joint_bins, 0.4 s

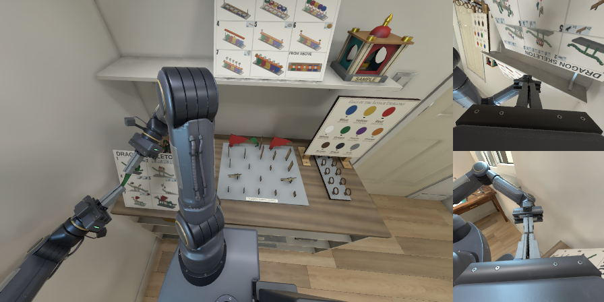R joints 46 0 -10 110 44 86 56, 330 -341 326, 46 75 -47, 82 -56 -9, 3. L joints -10 80 40 73 48 60 62, 360 -290 280, -55 -82 14, 82 -56 -9, 3. Torso joints 531. Base. Head -86 49. Camera -22 -79 761, 5 -65 -76, -100 -7 0

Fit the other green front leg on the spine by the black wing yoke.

128 128 128 128 128 128 128 1 128 129 129 128 128 128 127 42 128 128 128 128 128 128
